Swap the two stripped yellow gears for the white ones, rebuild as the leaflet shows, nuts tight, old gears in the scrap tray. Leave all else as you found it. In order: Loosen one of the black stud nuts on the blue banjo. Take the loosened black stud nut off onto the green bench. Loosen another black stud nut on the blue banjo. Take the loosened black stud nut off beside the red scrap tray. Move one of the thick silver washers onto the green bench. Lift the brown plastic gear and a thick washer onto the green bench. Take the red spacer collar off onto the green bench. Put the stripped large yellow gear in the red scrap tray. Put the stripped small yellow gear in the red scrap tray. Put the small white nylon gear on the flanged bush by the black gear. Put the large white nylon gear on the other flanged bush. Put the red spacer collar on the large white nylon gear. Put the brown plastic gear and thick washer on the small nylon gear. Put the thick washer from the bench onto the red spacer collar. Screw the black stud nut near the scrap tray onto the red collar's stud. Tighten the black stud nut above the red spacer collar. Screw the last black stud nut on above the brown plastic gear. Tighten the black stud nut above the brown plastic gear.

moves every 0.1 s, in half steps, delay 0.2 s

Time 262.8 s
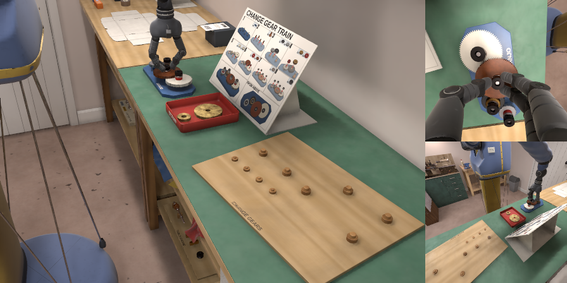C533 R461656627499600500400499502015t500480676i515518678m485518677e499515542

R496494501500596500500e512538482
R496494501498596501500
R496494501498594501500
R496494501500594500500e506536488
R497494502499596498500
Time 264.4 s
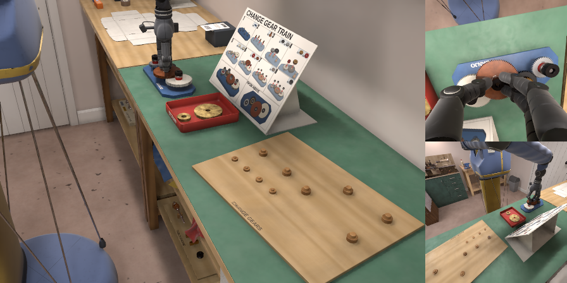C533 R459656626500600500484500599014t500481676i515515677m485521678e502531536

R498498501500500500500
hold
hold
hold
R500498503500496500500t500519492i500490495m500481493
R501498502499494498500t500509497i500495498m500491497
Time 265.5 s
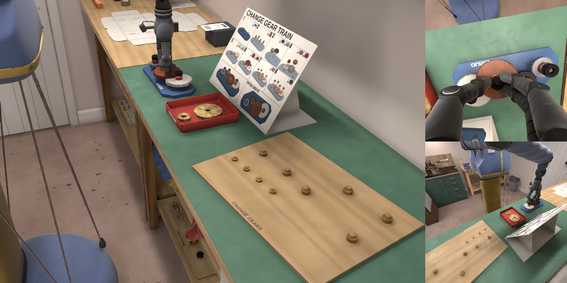C533 R460654626500600500483500599020t500478676i515518678m485523678e502530536

R482424488t500487500i500517500m500512500e501444487
R460424475500498500500t500489500m500509500e493412493
R442432461e490408493
R433446455e485408496
R434458454i500501501e486428495
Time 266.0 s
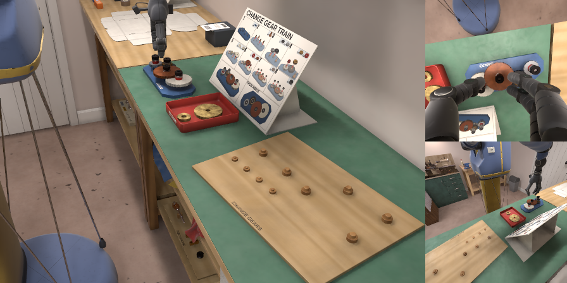C533 R452635620501600500482500598048t500464676i515535678m485535678e501510534

R440466457e493462493
R450472465t500499500e497482492
R459478470e498488494
R465482476e500490493
R474486484
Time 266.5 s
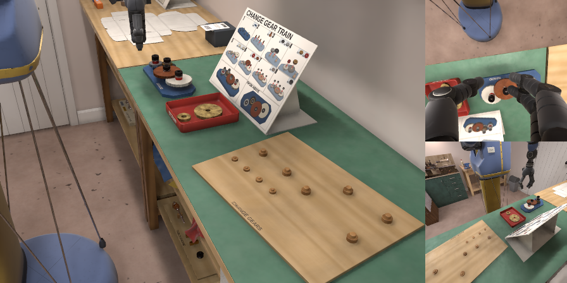C533 R438626610501600500482500598050t500463676i515536678m485535678e498498533

R480490490
R488494497
hold
hold
hold
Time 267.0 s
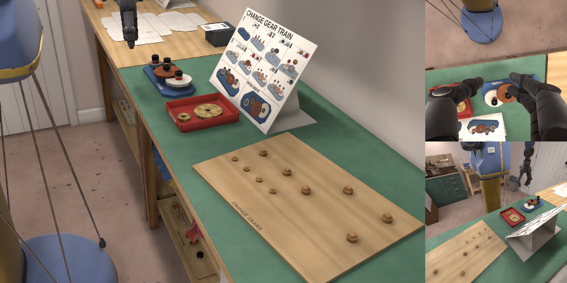C533 R434624607501600500482500598050t500463676i515536678m485535678e498496533

R497498500
hold
hold
hold
hold
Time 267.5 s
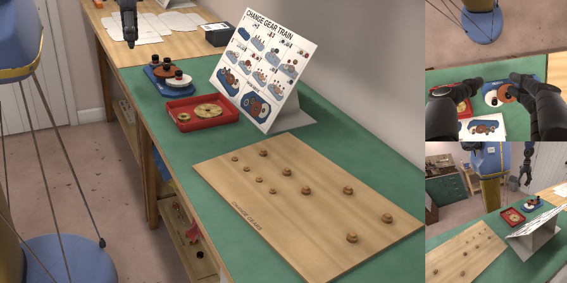C533 R434624607500600500482500598050t500463676i515536678m485535678e498496533

hold
hold
hold
hold
hold
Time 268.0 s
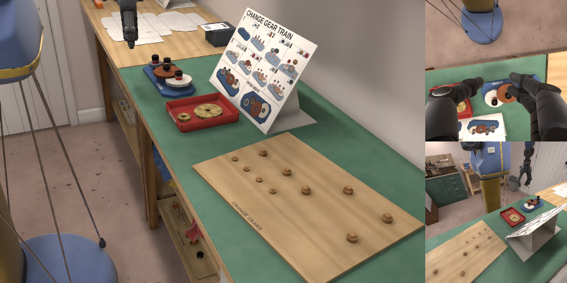C533 R434624607500600500482500598050t500463676i515536678m485535678e498496533

done
